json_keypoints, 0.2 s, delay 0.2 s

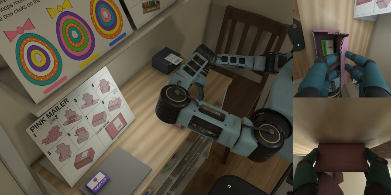R 463 -69 37, -3 81 -59, -100 -4 -1, 101, tips 19 -60 132, 19 57 133, -19 58 133, -19 -62 131. L 476 9 181, 39 2 -92, 92 5 39, 0, tips 18 13 129, 19 -1 129, -19 -1 129, -19 13 130. Base. Camera 46 809 1066, 41 -54 -73, -80 -60 -1
{"right": {"points": [465.8, -166.4, 107.1, 523.4, -66.9, 37.2, 402.0, -71.3, 36.4], "thumb": [19.1, -60.2, 132.5], "index": [18.6, 57.5, 133.1], "middle": [-18.6, 58.1, 132.7], "ring": [-18.6, -62.0, 131.4]}, "left": {"points": [429.4, 6.2, 291.8, 484.9, 9.6, 185.0, 466.5, 8.7, 177.2], "thumb": [18.2, 13.4, 128.7], "index": [18.6, -0.8, 128.9], "middle": [-18.6, -1.1, 129.3], "ring": [-18.6, 13.0, 129.5]}, "base": [0.0, 0.0, 0.000]}

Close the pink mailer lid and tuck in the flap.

{"right": {"points": [466.5, -166.4, 103.8, 516.5, -66.7, 34.4, 409.7, -70.6, 34.2], "thumb": [19.5, -22.6, 135.3], "index": [18.6, 4.4, 130.1], "middle": [-18.6, 23.0, 134.8], "ring": [-19.6, -27.1, 135.4]}, "left": {"points": [478.2, 8.5, 307.4, 497.3, 10.0, 188.5, 477.4, 9.0, 187.0], "thumb": [18.2, 0.5, 122.8], "index": [18.6, 20.3, 114.6], "middle": [-18.6, 20.9, 114.7], "ring": [-18.6, -11.8, 115.7]}}
